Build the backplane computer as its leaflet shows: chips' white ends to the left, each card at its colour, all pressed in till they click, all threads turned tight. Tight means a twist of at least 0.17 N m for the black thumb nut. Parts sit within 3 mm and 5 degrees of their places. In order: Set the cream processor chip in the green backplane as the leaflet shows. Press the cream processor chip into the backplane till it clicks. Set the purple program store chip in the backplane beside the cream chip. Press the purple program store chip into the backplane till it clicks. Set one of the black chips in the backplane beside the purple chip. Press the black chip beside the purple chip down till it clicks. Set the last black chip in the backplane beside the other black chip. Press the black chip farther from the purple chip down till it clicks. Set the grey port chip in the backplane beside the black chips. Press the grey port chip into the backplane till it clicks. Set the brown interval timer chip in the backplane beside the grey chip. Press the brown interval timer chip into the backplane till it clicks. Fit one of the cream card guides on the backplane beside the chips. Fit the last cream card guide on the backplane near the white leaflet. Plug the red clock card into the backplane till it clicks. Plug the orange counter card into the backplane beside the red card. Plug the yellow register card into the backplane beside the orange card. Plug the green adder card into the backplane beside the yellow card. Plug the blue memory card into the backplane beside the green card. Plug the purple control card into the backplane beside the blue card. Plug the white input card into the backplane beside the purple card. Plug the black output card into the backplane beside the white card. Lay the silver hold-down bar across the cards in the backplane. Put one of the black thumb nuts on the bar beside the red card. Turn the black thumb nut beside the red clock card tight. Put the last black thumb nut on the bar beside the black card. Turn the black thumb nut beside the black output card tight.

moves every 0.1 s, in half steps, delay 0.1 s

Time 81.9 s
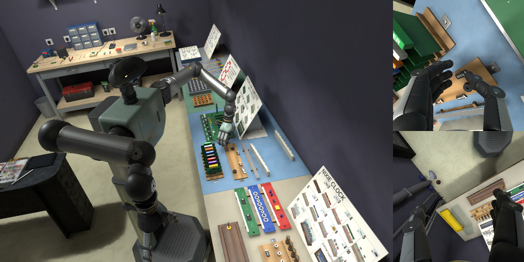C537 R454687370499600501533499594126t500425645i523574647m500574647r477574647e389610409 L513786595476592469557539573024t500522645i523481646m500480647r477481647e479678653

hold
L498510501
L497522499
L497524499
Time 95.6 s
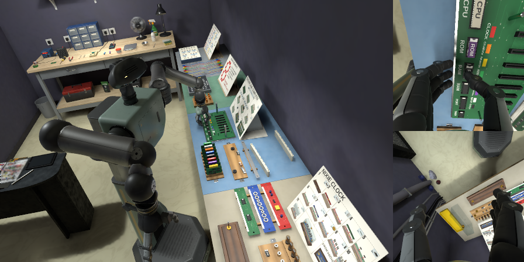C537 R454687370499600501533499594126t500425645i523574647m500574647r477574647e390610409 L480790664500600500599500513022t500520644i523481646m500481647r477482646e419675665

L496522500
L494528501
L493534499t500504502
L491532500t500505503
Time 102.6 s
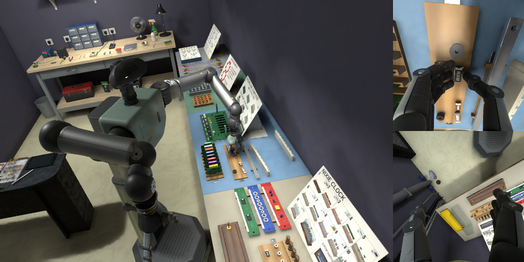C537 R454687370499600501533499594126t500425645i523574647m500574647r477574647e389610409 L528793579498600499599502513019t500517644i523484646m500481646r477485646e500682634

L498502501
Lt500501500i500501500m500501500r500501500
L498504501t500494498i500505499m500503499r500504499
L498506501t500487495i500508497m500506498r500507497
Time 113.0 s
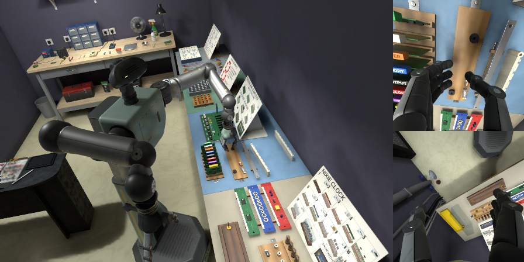C537 R454687370499600501533499594126t500425645i523574647m500574647r477574647e389610409 L522774569498600500598502521024t500522645i523481647m500480647r477481647e501676633

L548510394500496500500
L540534413
L533556430
L520556459
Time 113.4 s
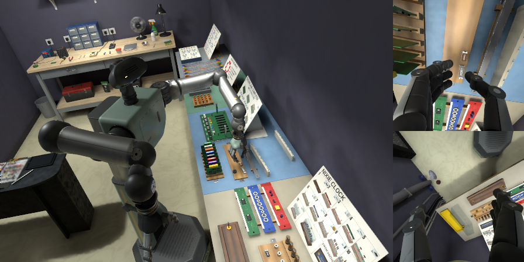C537 R454687370499600501533499594126t500425645i523574647m500574647r477574647e389610409 L533777546497600500597502524024t500522645i523481647m500480647r477481647e514678611

L510544479
L504524494497498499500
hold
L499498503499500498500
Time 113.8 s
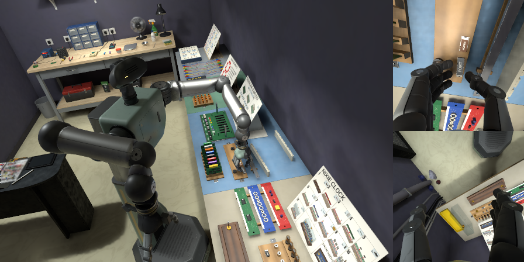C537 R454687370499600501533499594126t500425645i523574647m500574647r477574647e389610409 L536787540498600500597502524024t500522645i523481647m500480647r477481647e517684603

hold
L499498503
hold
hold
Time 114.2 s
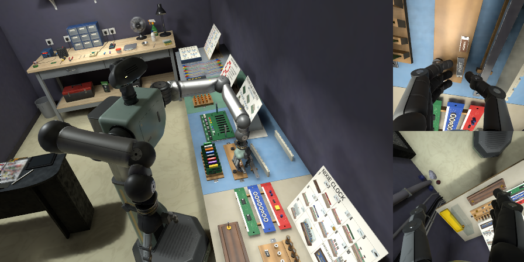C537 R454687370499600501533499594126t500425645i523574647m500574647r477574647e389610409 L536787540498600499597502524024t500522645i523481647m500480647r477481647e516683603

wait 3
L499500503
hold
hold
L499498503
hold
L499500503
L499514503
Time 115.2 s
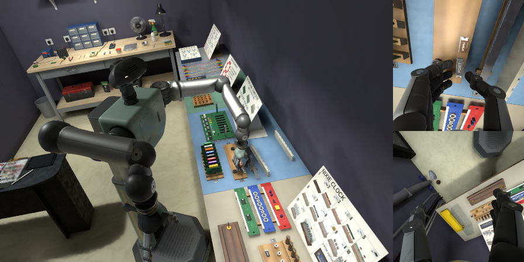C537 R454687370499600501533499594126t500425645i523574647m500574647r477574647e389610409 L536787540498600499597502524024t500522645i523481647m500480647r477481647e516683604

L500526504
L500530504
L499526503t500498500i500502500m500502500r500502500
L498516501t500495500i500505500m500505500r500505500
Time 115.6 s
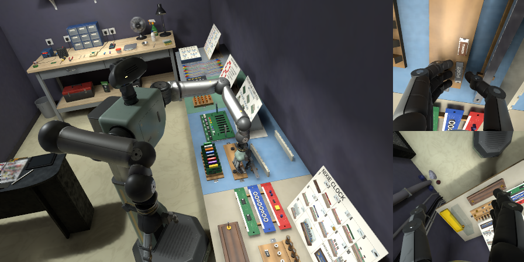C537 R454687370499600501533499594126t500425645i523574647m500574647r477574647e389610409 L536792541498600500597502524024t500522645i523481647m500480647r477481647e516686603

Lm500505500
L498502501t500495500i500504500m500505500r500504500
L499504503t500497499i500501499m500502499r500501499
Lt500492497i500504499m500504499r500504499
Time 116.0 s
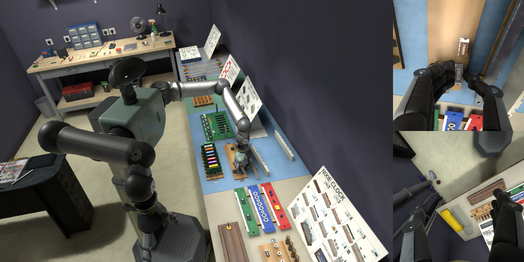C537 R454687370500600501533499594126t500425645i523574647m500574647r477574647e389610409 L536794540498600500597502524014t500517645i523485646m500485647r477486647e516687602

Lt500486495i500508498m500507498r500507498
Lt500484493i500509497m500509497r500509497
Lt500486494i500509497
L499500503
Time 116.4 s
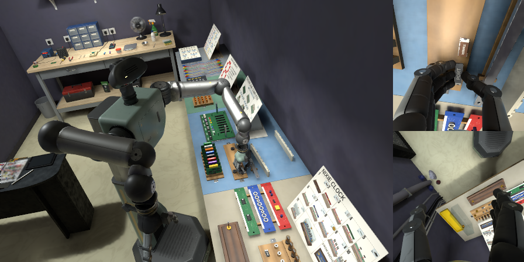C537 R454687370500600501533499594126t500425645i523574647m500574647r477574647e389610409 L536794540498600500597502524010t500514644i523486646m500487646r477487646e516687602

L498480505500498500500t500488495e503482501
L495462512500492500500i500508498e500474513
L482460536500470500500
L468472565500446500500i500507498m500507498
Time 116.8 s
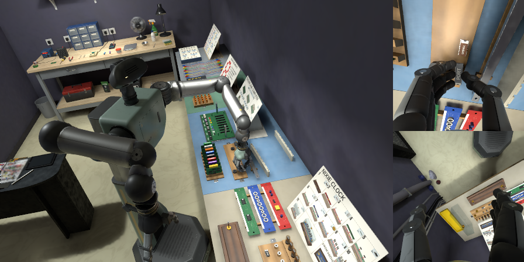C537 R454687369499600501533499594126t500425645i523574647m500574647r477574647e389610409 L536789542498600500595502530009t500514644i523487646m500487646r477487646e516684604

L462484581499432498500t500489495m500506498
L459492585498428501500t500490496r500507498
L460496582498428501500i500506498
L460498582500426500500t500491496m500505498r500506498
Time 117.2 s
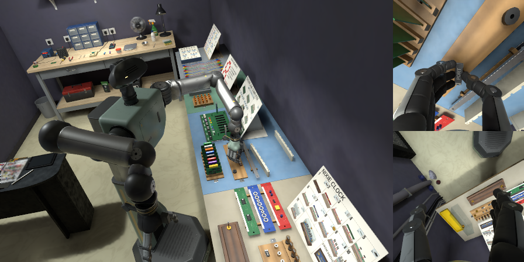C537 R454687370500600501533499594126t500425645i523574647m500574647r477574647e389610409 L527786559499600498569502572009t500514644i523487646m500487646r477487646e509684621

L458496583500426500500t500491497e445494574
L457496584500426500500t500492497i500505498r500505498e442486571
L457496584498426501500m500504499
L460496582499428503500t500493497
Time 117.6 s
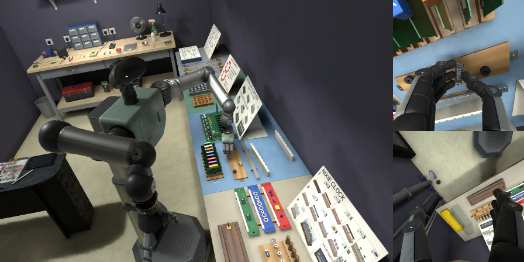C537 R454687370499600501533499594126t500425645i523574647m500574647r477574647e389610409 L519785576500600498521502598010t500515644i523487646m500487646r477487646e496682638

L461496584501426502500i500504498m500503499r500504498
L458496583500426500500
L458496581500428500500t500494498i500504499
L458496583500426500500t500493498
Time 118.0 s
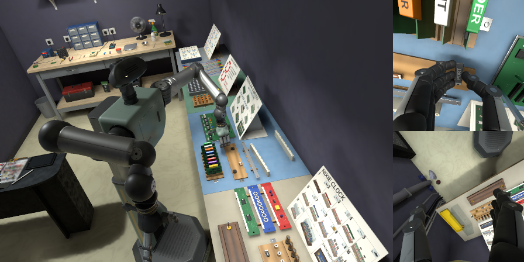C537 R454687370499600501533499594126t500425645i523574647m500574647r477574647e389610409 L510784594501600498467502594010t500515644i523487646m500487646r477487646e480680652

L458496583500426500500t500492497m500504499r500505499
L458496583500428500500i500505498
L458496583500428500500
L458496583500426500500t500493497e412482526
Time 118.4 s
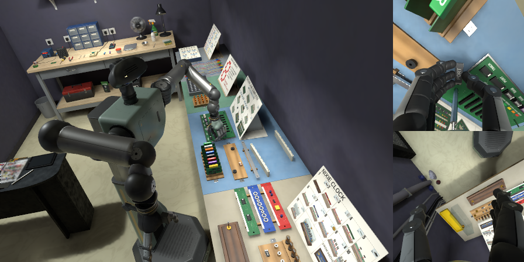C537 R454687370499600501533499594126t500425645i523574647m500574647r477574647e389610409 L501784612502600499422502563010t500515645i523487646m500487646r477487646e462676661

L458496583500426500500t500494498i500504499m500503499r500504499e411488519
L458496583500426500500t500495498i500503499e415488513
L458502583500428500500m500502499
L462510572500436500500t500496499r500503499
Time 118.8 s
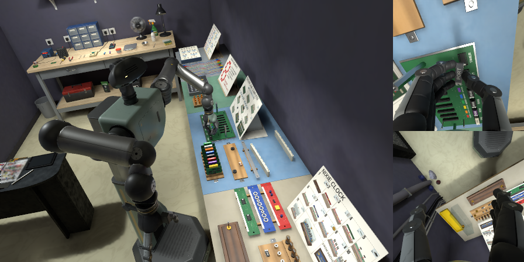C537 R454687370499600501533499594126t500425645i523574647m500574647r477574647e390610409 L493783630502600500401502512010t500515645i523487646m500487646r477487647e442672665

L476526546500460500500t500497499i500502499m500501500
L492538515500486500500r500502499
L499528503
L500508500500500500500t500497499
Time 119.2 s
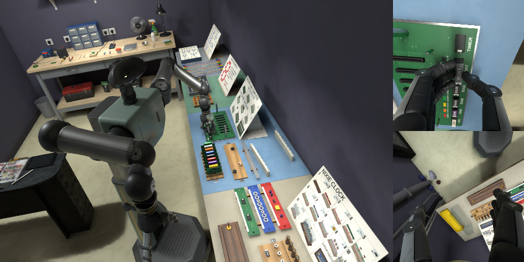C537 R454687370499600501533499594126t500425645i523574647m500574647r477574647e390610409 L488789638501600500401501487011t500516645i523486646m500486647r477487647e436671666

Lt500498499
Li500502500
hold
Lt500496499
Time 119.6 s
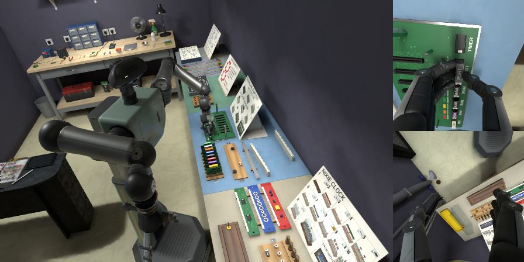C537 R454687370499600501533499594126t500425645i523574647m500574647r477574647e390610409 L488790638501600500401501487012t500516645i523486646m500487647r477487646e437671666

Li500502499
hold
hold
Lt500497499
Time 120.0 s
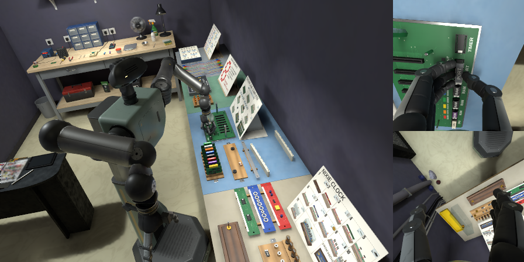C537 R454687370499600501533499594126t500425645i523574647m500574647r477574647e390610409 L489790638501600500401501487011t500516645i523486647m500487647r477487646e437671666

Lt500498499
Li500501500m500501500r500501500
hold
L499500498t500497499
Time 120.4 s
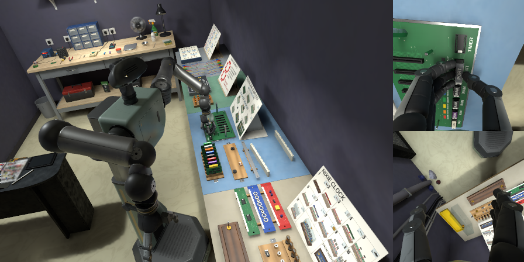C537 R454687370499600501533499594126t500425645i523574647m500574647r477574647e390610409 L489790638501600500401501487012t500516645i523486647m500487647r477487647e437671666

Li500502499r500502499
hold
L497498499
hold
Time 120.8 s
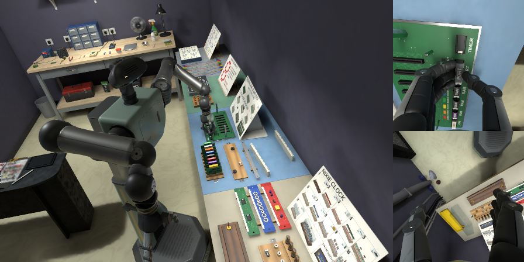C537 R454687370499600501533499594126t500425645i523574647m500574647r477574647e390610409 L489790638501600500401501487012t500516645i523487646m500487647r477487646e437671666

L497500499m500501499
L500504500502502499500
L500508500
L500506500t500496498m500502499r500502499
L498506501t500495498i500502499r500503499
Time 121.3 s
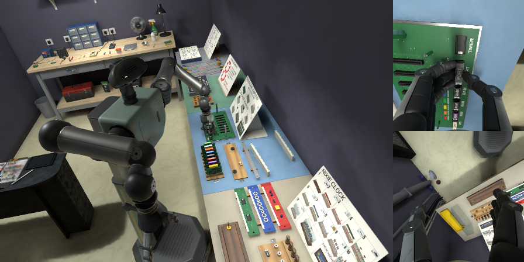C537 R454687370499600501533499594126t500425645i523574647m500574647r477574647e390610409 L489791638502600501401502488012t500516645i523487646m500487647r477487646e438671666

L498506501t500494498i500503499
Lt500493498i500504499m500503499r500504499
Lt500491497i500505499m500504499r500505498
hold
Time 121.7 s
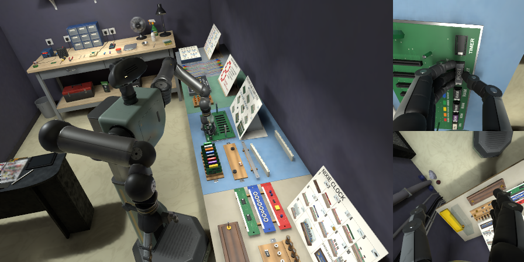C537 R454687370499600501533499594126t500425645i523574647m500574647r477574647e390610409 L489792638502600501401502488010t500515645i523487646m500487646r477488646e439671666

Lt500493498i500504499
Lt500494498m500503499r500504499
Lt500495498i500503499m500502499r500503499
Lt500496499i500502499m500501500
Lt500497499r500502499
hold
Lt500498499
hold
Lt500499500i500501500m500501500r500501500
Lt500499500i500500501m500499500r500500501
Lt500501500i500499500r500499500
Li500499500
Lt500501500i500498500m500498500r500499500
Lt500502500i500498500r500498500
Lt500504500i500496500m500496500r500495500
Lt500505500
Lt500505500r500497500
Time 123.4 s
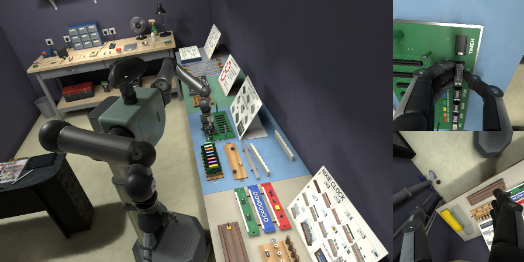C537 R454687370499600501533499594126t500425645i523574647m500574647r477574647e390610409 L489792638502600501401502488017t500518645i523483647m500483647r477484646e439671666

Lt500504500r500499500
L500490500t500503500
L504478500e489502501
L513476503498498501500t500499500m500499500
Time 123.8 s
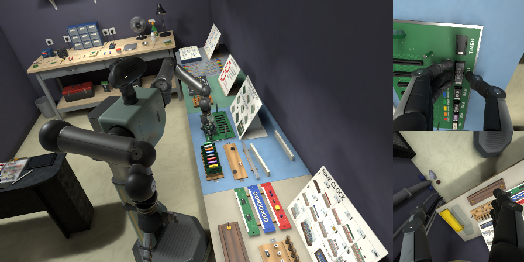C537 R454687370499600501533499594126t500425645i523574647m500574647r477574647e390610409 L489791638502600501401502488023t500522645i523481647m500482647r477482646e439671666

L524488504497498504500r500499500
L526498503t500498500
L514500502
L503500501
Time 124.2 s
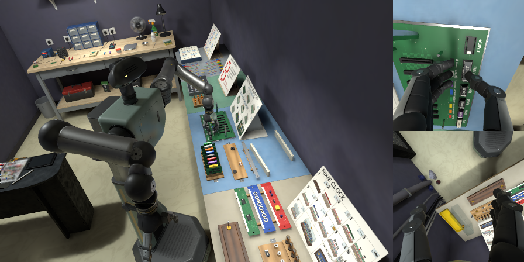C537 R454687370499600501533499594126t500425645i523574647m500574647r477574647e390610409 L494789638500600500401500487023t500521645i523481647m500481647r477481646e441672665

hold
hold
hold
L498506501
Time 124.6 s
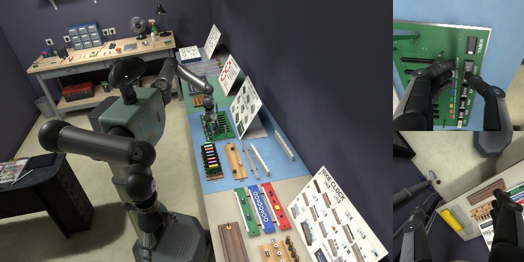C537 R454687370499600501533499594126t500425645i523574647m500574647r477574647e390610409 L494789638500600500401500487022t500521645i523481647m500481647r477481646e441672665

L498514501
L498518501
L500522500
L502528499
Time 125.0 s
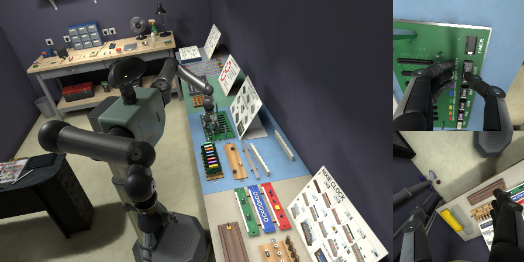C537 R454687370500600501533499594126t500425645i523574647m500574647r477574647e390610409 L493790638499600500401499487021t500519644i523481647m500481647r477481646e442672665

L504532500t500502502
L505532502t500504504
Lt500505505
Lt500506506
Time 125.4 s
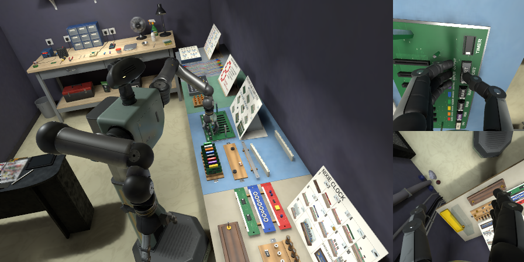C537 R453687369500600501533499594126t500425645i523574647m500574647r477574647e390610408 L492791638498600500401498487018t500517641i523481647m500481647r477481646e444672665

Lt500507506
Lt500508507
Lt500509507
L507528501t500510507i500499500
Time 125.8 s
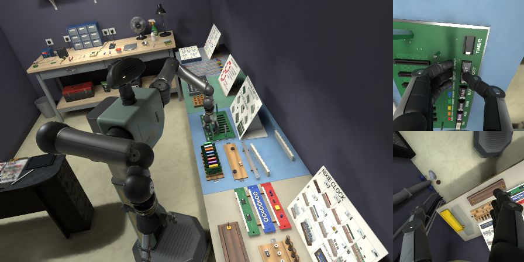C537 R453687369500600501533499594126t500425645i523574647m500574647r477574647e390610409 L493791638497600500401498487019t500517643i523481647m500481647r477481646e444673665

L507512501t500511506
L507490501t500512506
L503460496500502496500e466498503
L500428491500508496500t500506501
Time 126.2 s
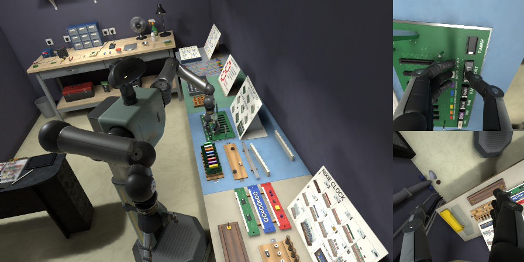C537 R454687370499600501533499594126t500425645i523574647m500574647r477574647e390610409 L494788638498600500401498487027t500525648i523481647m500481647r477481646e443672665

L506410472500528496500t500497497
L516410452501550497500t500494496
L526436436502564499500t500494497e543486497
L533466430501572502500t500496498e564496495
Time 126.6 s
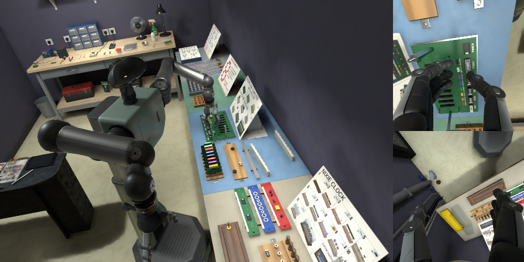C537 R453687370500600501533499594126t500425645i523574647m500574647r477574647e389610409 L497771631501600500401501513026t500524646i523481647m500481647r477481646e438671666

L534490429501574502500
L534502429500574500500
L530510429500574500500
L527514429500574500500
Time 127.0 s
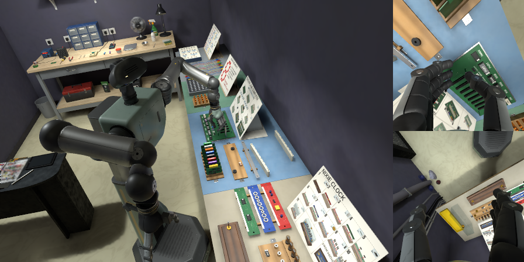C537 R454687370499600501533499594126t500425645i523574647m500574647r477574647e390610409 L505769616500600500423500563023t500522645i523481647m500481647r477481646e453672664

L530516429499572498500
L530516429499572498500
L532516429500574500500
L532516429500574500500
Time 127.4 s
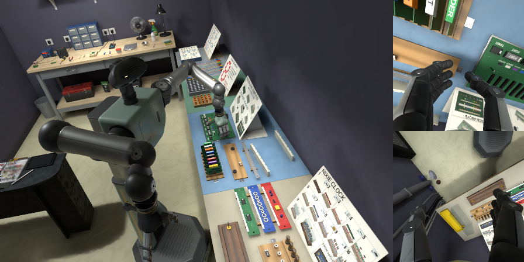C537 R454687370499600501533499594126t500425645i523574647m500574647r477574647e389610409 L511772602500600499461501592023t500522645i523481647m500481647r477481646e469676658

L532516429500574500500e574516457
L531516431500572500500
L533514430499572498500
L528516430500572500500
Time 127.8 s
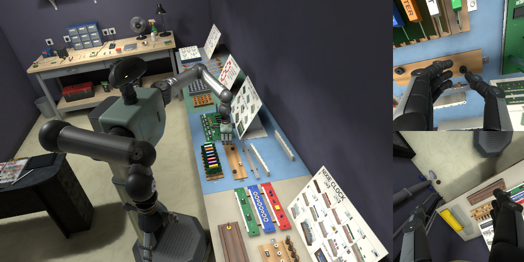C537 R454687370499600501533499594126t500425645i523574647m500574647r477574647e389610409 L519776585499600499522501598023t500522645i523481647m500481647r477481646e485680648

L530516429500574500500
L532516429499574498500
L531516431499572498500e555502435
L528516430500572500500e556496428
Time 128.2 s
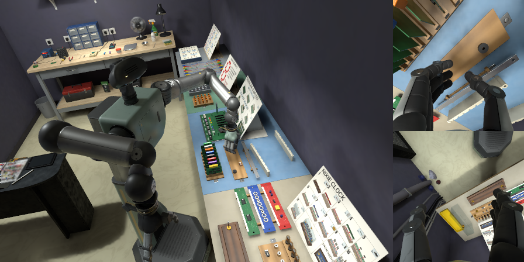C537 R454687370499600501533499594126t500425645i523574647m500574647r477574647e389610409 L526780570499600499570502572023t500522645i523481647m500481647r477481646e498685636

L531514431500572500500
L528516435500570500500
L520522454499550498500
L511526472499530498500
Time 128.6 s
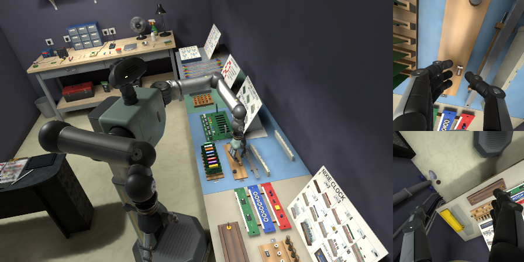C537 R454687370499600501533499594126t500425645i523574647m500574647r477574647e389610409 L533784555498600500596502528023t500522645i523481647m500481647r477481646e509685621

L504518489
L500504500500504500500
L497500504
hold
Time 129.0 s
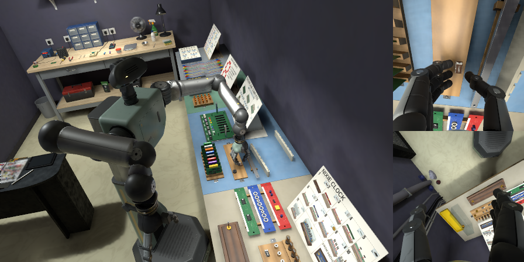C537 R454687370499600501533499594126t500425645i523574647m500574647r477574647e389610409 L534787553498600500598502519023t500522645i523481647m500481647r477481646e511687616

hold
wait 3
L497498504
hold
hold
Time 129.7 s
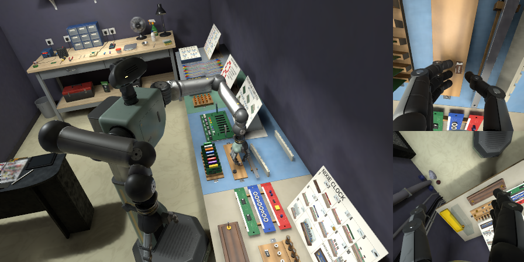C537 R454687370499600501533499594126t500425645i523574647m500574647r477574647e389610409 L534787553498600500598502519023t500522645i523481647m500481647r477481646e511687616

hold
L499514503
L499526503
L499530503
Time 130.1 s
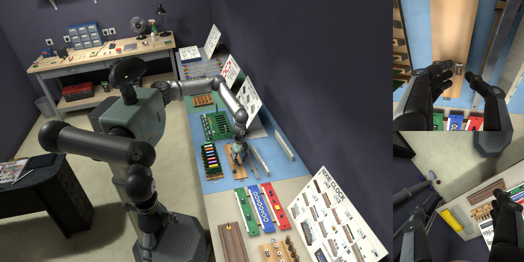C537 R454687370499600501533499594126t500425645i523574647m500574647r477574647e389610409 L533789553498600500598502519023t500522645i523481647m500481647r477481646e511687616

L501524502t500498500i500502500m500502500r500501500
L496514502t500494500i500505500m500505500r500505500
L498506501i500505500m500505500
Lt500497500i500502500m500501500r500501500
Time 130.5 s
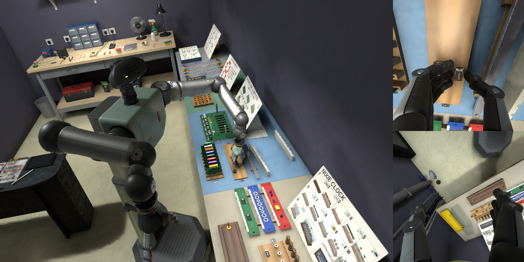C537 R454687370499600501533499594126t500425645i523574647m500574647r477574647e389610409 L533794554498600500598502519018t500519645i523483647m500483647r477483647e511690615

L500504500t500495498i500503499m500503499r500502499
Lt500490496i500506498m500507498r500505498
Lt500484493i500509497m500509497r500508497
Lt500484493m500509498r500508498
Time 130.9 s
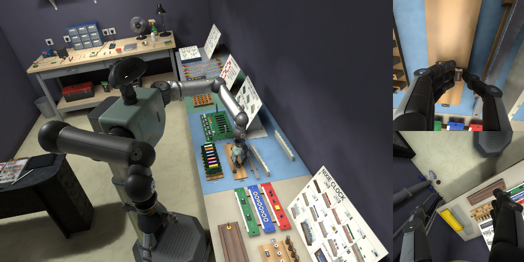C537 R454687370499600501533499594126t500425645i523574647m500574647r477574647e389610409 L534794553498600500598502519012t500515644i523487645m500485646r477487645e511690615

hold
L496500502t500486494m500509498
L494484505t500488495i500501500r500501500
L492470515t500490496i500499501m500508498r500498501
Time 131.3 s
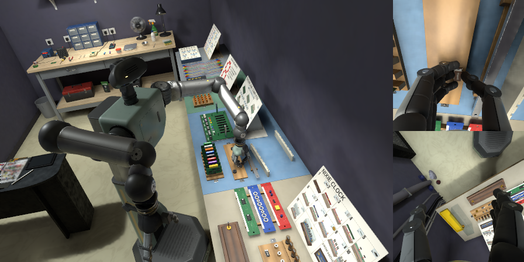C537 R454687370499600501533499594126t500425645i523574647m500574647r477574647e389610409 L534793554498600500598502519010t500512643i523493644m500485647r477494644e511690615

L488470544t500496499m500509497
L483480578t500499500i500497501m500508497r500497501
L477484603498502501500t500501501i500497502m500507498r500497502
L472484610r500497501
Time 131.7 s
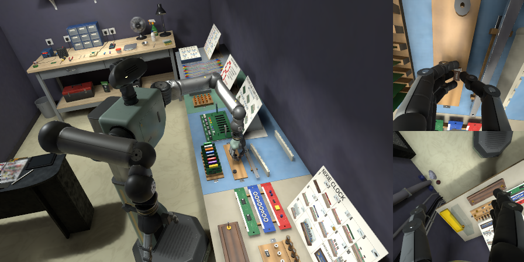C537 R454687369499600501533499594126t500425645i523574647m500574647r477574647e389610409 L531788565498600500598502519010t500511644i523491645m500484647r477492645e507687624

L464484616500502500500t500501500i500497501m500506498r500497501
L455484612m500504499
L445484605500504500500
L436484601t500499500r500499500
